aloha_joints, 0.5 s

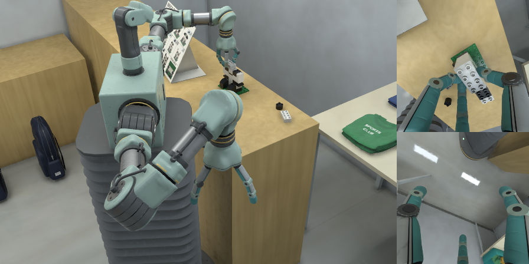R joints 169 81 -130 118 -135 163 118, 276 -444 1290, 0 1 -100, 89 46 0, 142, tips 0 -82 147, 71 41 147, -71 41 147. L joints 75 89 -75 90 -126 109 -6, 354 611 1072, 0 2 -100, 88 48 1, 17, tips 0 36 145, 5 -5 144, -5 -5 144. Torso joints 487. Base. Camera 239 -1233 2048, -2 80 -59, 100 -2 -5
[1.305, 1.559, -1.314, 1.569, -2.202, 1.894, -0.101, 0.12, 0.000, 0.036, 0.145, 0.005, -0.005, 0.144, -0.005, -0.005, 0.144, 2.943, 1.418, -2.275, 2.055, -2.363, 2.850, 2.067, 1.00, 0.000, -0.082, 0.147, 0.071, 0.041, 0.147, -0.071, 0.041, 0.147, 0.487, 0.000, 0.000, 0.000]

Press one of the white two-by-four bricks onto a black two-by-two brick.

[1.303, 1.574, -1.309, 1.600, -2.197, 1.878, -0.076, 0.17, 0.000, 0.008, 0.134, -0.024, 0.013, 0.118, 0.023, 0.013, 0.118, 2.947, 1.418, -2.277, 2.054, -2.364, 2.852, 2.065, 1.00, 0.000, -0.082, 0.147, 0.071, 0.041, 0.147, -0.071, 0.041, 0.147, 0.486, 0.000, 0.000, 0.000]
